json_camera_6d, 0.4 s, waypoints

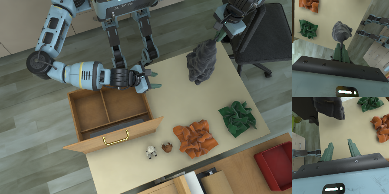R 46 -74 1153, 72 0 70, 31 90 -32, 46. L 278 -228 995, -12 38 92, -49 -83 28, 2. Base. Camera 2017, 1 -34 -94
{"right": {"position": [0.046, -0.074, 1.153], "rotation": [0.628, -0.442, -0.640, 0.306, 0.897, -0.318], "gripper": 0.046}, "left": {"position": [0.278, -0.228, 0.995], "rotation": [-0.863, 0.416, -0.286, -0.491, -0.825, 0.279], "gripper": 0.002}, "base": [0.000, 0.000, 0.000]}

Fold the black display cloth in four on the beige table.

{"right": {"position": [0.068, -0.084, 1.158], "rotation": [0.549, -0.463, -0.696, 0.345, 0.884, -0.316], "gripper": 0.046}, "left": {"position": [0.263, -0.231, 0.957], "rotation": [-0.924, 0.268, -0.273, -0.349, -0.883, 0.314], "gripper": 0.000}, "base": [0.000, 0.000, 0.000]}
